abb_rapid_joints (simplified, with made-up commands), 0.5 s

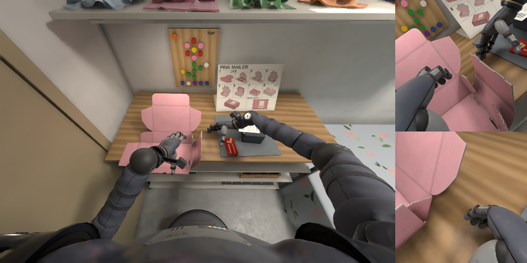R joints 54 36 -75 70 108 -48 2, 547 -91 839, -48 52 -71, 85 48 -23, 96, tips 15 -19 119, 21 113 120, 4 114 121, -12 114 117, -28 110 99. L joints 0 18 -28 138 8 -86 29, 393 78 928, 6 -18 -98, -97 21 -10, 96, tips 15 36 106, 21 -130 107, 4 -130 108, -13 -131 104, -31 -125 83. Torso joints 746. Base. Head 0 53. Camera 125 0 1450, 61 0 -80, 0 -100 0
T_ROB_R: MoveAbsJ [53.9,35.7,-74.8,70.0,108.1,-47.6,1.6], v10, fine, tool0;
T_ROB_R: g_MoveTo 96.0;
T_ROB_R: Set_thumb [15.1,-19.3,118.8];
T_ROB_R: Set_index [21.0,113.1,119.6];
T_ROB_R: Set_middle [4.0,113.6,121.4];
T_ROB_R: Set_ring [-12.5,114.4,117.1];
T_ROB_R: Set_little [-27.7,109.6,98.6];
T_ROB_L: MoveAbsJ [0.3,17.8,-28.3,138.4,7.5,-86.4,28.6], v10, fine, tool0;
T_ROB_L: g_MoveTo 96.0;
T_ROB_L: Set_thumb [14.8,36.4,105.7];
T_ROB_L: Set_index [21.2,-129.8,106.9];
T_ROB_L: Set_middle [3.9,-130.4,107.9];
T_ROB_L: Set_ring [-12.9,-131.0,104.4];
T_ROB_L: Set_little [-30.7,-125.0,83.4];
Set_torso [746.2];
Set_base [0.0,0.0,0.0];
Set_head [0.0,52.7];

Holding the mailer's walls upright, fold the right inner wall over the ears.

T_ROB_R: MoveAbsJ [53.8,35.7,-74.8,69.9,108.2,-47.6,1.5], v10, fine, tool0;
T_ROB_R: Set_thumb [14.7,-19.2,118.6];
T_ROB_R: Set_index [20.9,112.8,120.0];
T_ROB_R: Set_middle [4.1,113.8,121.3];
T_ROB_R: Set_ring [-12.5,113.6,117.5];
T_ROB_R: Set_little [-27.4,111.4,97.3];
T_ROB_L: MoveAbsJ [-19.9,19.0,-30.9,133.8,-17.3,-48.8,39.9], v200, fine, tool0;
T_ROB_L: Set_thumb [14.8,36.2,105.8];
T_ROB_L: Set_index [20.9,-130.2,107.4];
T_ROB_L: Set_middle [4.0,-130.4,107.9];
T_ROB_L: Set_ring [-12.8,-130.9,104.4];
T_ROB_L: Set_little [-30.6,-125.1,83.3];
Set_base [-0.1,0.0,0.0];
